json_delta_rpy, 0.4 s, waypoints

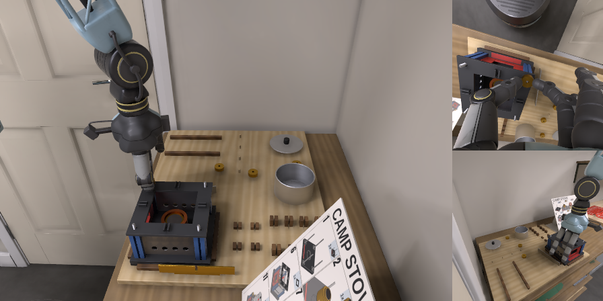R 503 128 139, 0 4 -100, -10 99 4, 19, tips 0 -23 175, 30 100 174, 0 20 178, -30 105 172. Base. Camera 646 -483 634, 5 81 -58, 100 -7 -2

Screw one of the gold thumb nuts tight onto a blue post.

{"arm": {"position": {"x": 1.5, "y": -0.1, "z": 0.0}, "rotation": {"roll": -0.4, "pitch": 0.1, "yaw": -51.1}, "grip": 0.03, "thumb": {"thumb_x": 0.0, "thumb_y": 10.3, "thumb_z": -3.9}, "index": {"index_x": 0.0, "index_y": -2.4, "index_z": 1.2}, "middle": {"middle_x": 0.0, "middle_y": -15.4, "middle_z": -5.8}, "ring": {"ring_x": 0.0, "ring_y": 2.7, "ring_z": -2.4}}, "base": {"forward": -0.1, "left": 0.0, "turn_left": 0.0}}
